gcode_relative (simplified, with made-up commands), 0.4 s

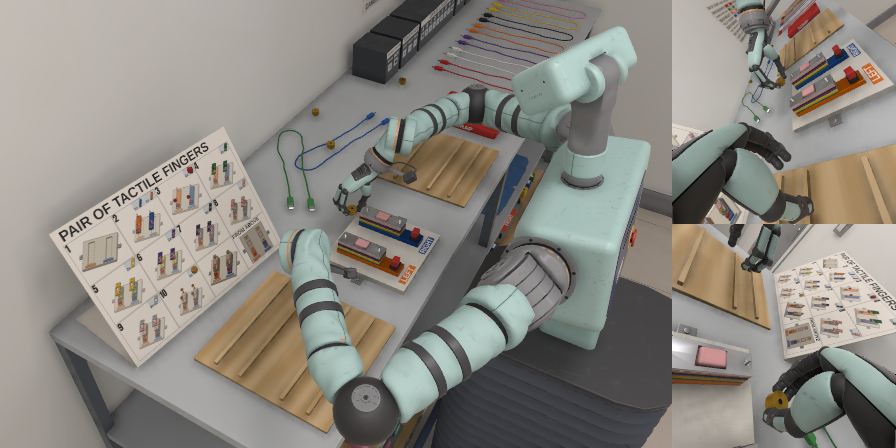R 490 0 936, 5 0 -100, 68 73 3, 16, tips 12 25 104, 18 54 105, 4 53 105. L 444 237 950, 0 0 -100, -50 87 0, 42, tips 13 -11 105, 18 -66 105, 4 -67 105. Base. Camera 15 927 1847, 36 -64 -68, -87 -50 1

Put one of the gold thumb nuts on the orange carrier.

T1 G91 G1 X-11.9 Y53.0 Z-0.3 A-0.2 B0.1 C2.4 S1.1
T1 M100 (thumb) 0.5 1.2 -0.1
T2 G91 G1 X0.0 Y0.5 Z-0.1
